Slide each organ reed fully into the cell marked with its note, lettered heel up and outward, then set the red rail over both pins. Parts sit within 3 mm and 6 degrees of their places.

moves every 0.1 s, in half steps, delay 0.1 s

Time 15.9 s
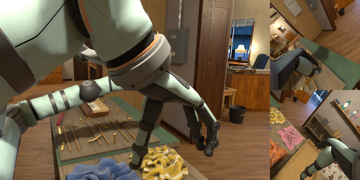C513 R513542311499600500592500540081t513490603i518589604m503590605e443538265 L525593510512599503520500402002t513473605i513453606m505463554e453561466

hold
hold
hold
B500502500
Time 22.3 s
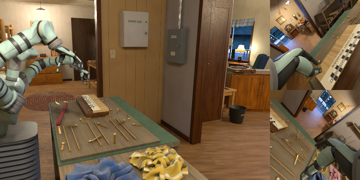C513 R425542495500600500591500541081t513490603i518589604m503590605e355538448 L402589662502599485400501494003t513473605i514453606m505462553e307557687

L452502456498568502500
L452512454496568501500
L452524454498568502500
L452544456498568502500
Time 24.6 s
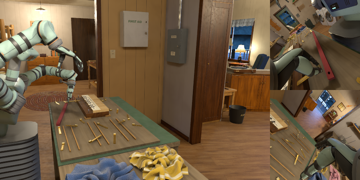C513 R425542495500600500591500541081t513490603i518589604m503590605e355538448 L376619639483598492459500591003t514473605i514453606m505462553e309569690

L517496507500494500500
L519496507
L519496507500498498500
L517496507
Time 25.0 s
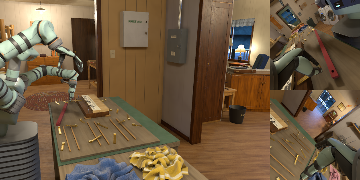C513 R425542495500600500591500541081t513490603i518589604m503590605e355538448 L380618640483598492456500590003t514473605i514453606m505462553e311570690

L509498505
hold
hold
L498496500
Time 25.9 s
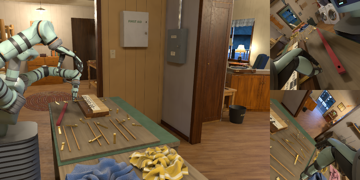C513 R425542495500600500591500541081t513490603i518589604m503590605e355538448 L386618643484598492456501590003t514473605i514453606m505462553e316572689

L538498516502498500500
L534496515
L524496512500500500500
L515496506
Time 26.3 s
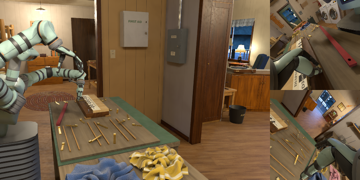C513 R425542495500600500591500541081t513490603i518589604m503590605e355538448 L394618646484598492455500589003t514473605i514453606m505462553e322573688

L508496503
hold
hold
hold
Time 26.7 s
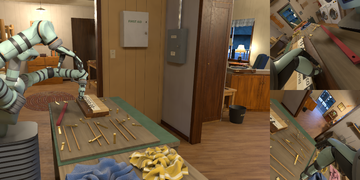C513 R425542495500600500591500541081t513490603i518589604m503590605e354538448 L396618647484598492455500589003t514473605i514453606m505462553e324574687

L498498500t500495499i500505498
L500498500t501500500i500501500
Lt500501500i500499500
Lt500502500i500498500
Lt500502500i500498500
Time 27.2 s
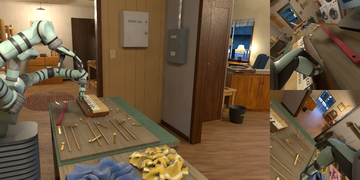C513 R425542495500600500591500541081t513490603i518589604m503590605e354538448 L396618647484598492455500589005t514475605i514452606m505462553e324574687

L496496499t500503500i500497500
L488496496t500507499i500490499m500502503
L481496491t499504499i499491499m500501503
L482496485t500502499m500501506
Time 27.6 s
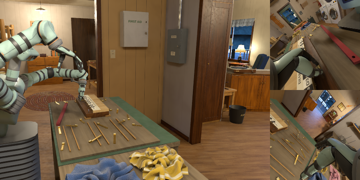C513 R425542495500600500591500541081t513490603i518589604m503590605e354538448 L396618647484598492455500589010t513478605i514449606m505462553e323574687

L487496480i499497500m500500505
L499498480t500499500m500500505e511492496
L512498486m500500502e519496493
L521498497m500500502
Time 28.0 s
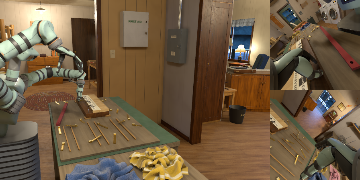C513 R425542495500600500591500541081t513490603i518589604m503590605e354538448 L394618643484598492455500589015t513480604i513442605m505464559e323572687

L521496507m500500502
L517496509
L509496505
L504498503
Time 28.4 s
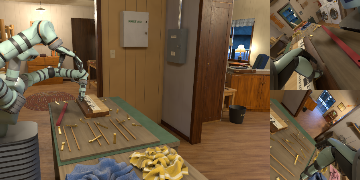C513 R425542495500600500591500541081t513490603i518589604m503590605e354538448 L398618643483598492455500589014t513480604i513442605m505464562e327573686

L500496500
L496486499500498500500
L497472504500494500500
L512458516500480498500
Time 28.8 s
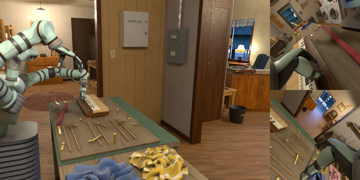C513 R425542495500600500591500541081t513490603i518589604m503590605e354538448 L399617644484598492455500589014t513480604i513442605m505464562e327573686

L530448531500466498500
L547454548502452498500
L562470560502440498500
L567482565502434498500
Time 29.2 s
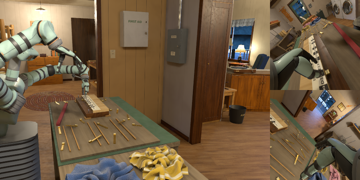C513 R425542495500600500591500541081t513490603i518589604m503590605e354538448 L407607652487598488430500572014t513480604i513442605m505464562e327568685

L569488567503432496500e518486491
L571494567505432497500e526484486
L571498567505432497500e533488483
L571502567505430497500e542490478
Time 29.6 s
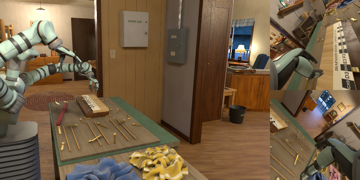C513 R425542495500600500591500541081t513490603i518589604m503590605e354538448 L423606667495599485404499529014t513480604i513442605m505464562e332565682

L571506567504430499500e551494471
L566520561504436499500e558500466
L558538555506442499500
L546544543506454499500
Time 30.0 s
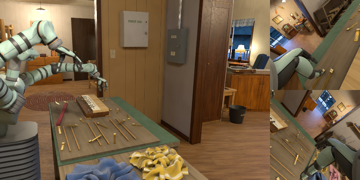C513 R425542495500600500591500541081t513490603i518589604m503590605e354538448 L437608679501599486401499485014t513480604i513442605m505464562e340564677

L530548529504468499500
L514530514502484498500
hold
hold
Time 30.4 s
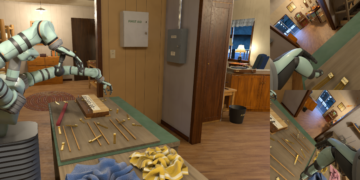C513 R425542495500600500591500541081t513490603i518589604m503590605e354538448 L445617686504599488408500461014t513480604i513442605m505464562e347568673

L496498499
hold
L498498500
L493504493t500498500i500501500
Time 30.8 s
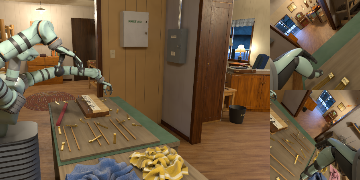C513 R425542495500600500591500541081t513490603i518589604m503590605e354538448 L445617686505599489408500461014t513480604i513442605m505464562e348568673

L483514481500502500500t500494499i500506499m500500499
L473522476500504500500t500499500i500501500m500500501
L472530473500506500500t500495499i500505499m500500499
L479530479t500501500i500499500m500500501
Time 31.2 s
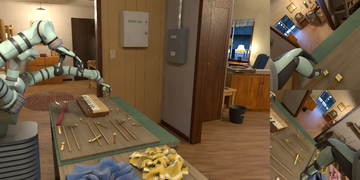C513 R425542495500600500591500541081t513490603i518589604m503590605e354538448 L442621683505599489407500462009t513476604i513445605m505464562e344567675

L489524490t500498500i500503500
L496516497t500495499i501506499m500500498
Lt500494499
Lt499502501i499498501m500500501
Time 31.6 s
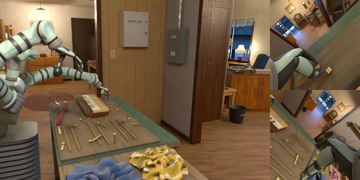C513 R425542495500600500591500541081t513490603i518589604m503590605e354538448 L440627680504599489407500464005t513473604i513448605m505464561e343569676

Lt499505501i499495501m500500502
Lt499506501i499494501
Lt500503500i500498500
L498498500t500496500i500503500
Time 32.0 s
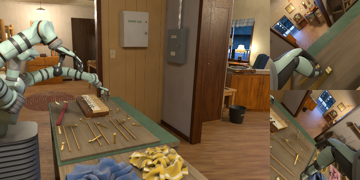C513 R425542495500600500591500541081t513490603i518589604m503590605e354538448 L440627680504599489407500464009t513476604i513445605m506464562e343569676

L498500500t500494500i500505500
L498502500i500505500
Lt500495500i500506500
Lt500495500i501506500
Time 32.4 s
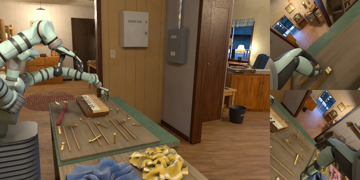C513 R425542495500600500591500541081t513490603i518589604m503590605e354538448 L440627680504599489407500464004t512473605i513449606m506464562e343569676

Lt500494500i501506500
Lt501496499i501504499
Lt501492497i501508497m500500498
Lm500500497
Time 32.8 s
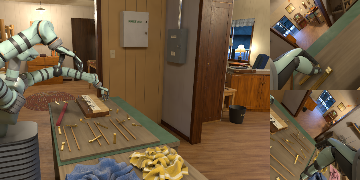C513 R425542495500600500591500541081t513490603i518589604m503590605e354538448 L440627680504599489407500464002t512472606i513451607m506464562e343569676

Lt501489497i502510497
L498496500m500500497
L496484499
L494466497500502500500
